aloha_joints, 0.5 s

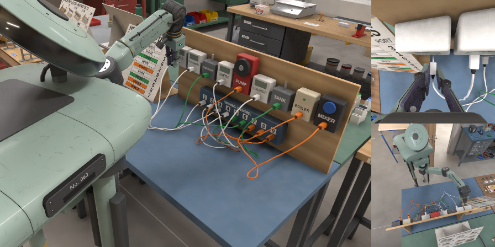R joints -38 112 74 53 -85 -100 6, 899 136 1064, 32 15 -94, -32 -91 -25, 14. Torso joints 572. Base. Camera -258 -466 1558, 78 35 -52, 44 -90 5
[-0.667, 1.959, 1.296, 0.926, -1.483, -1.749, 0.101, 0.12, 0.572, 0.000, 0.000, 0.000]

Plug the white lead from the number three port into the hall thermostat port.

[-0.586, 1.962, 1.321, 0.808, -1.450, -1.734, 0.143, 0.00, 0.572, 0.000, 0.000, 0.000]
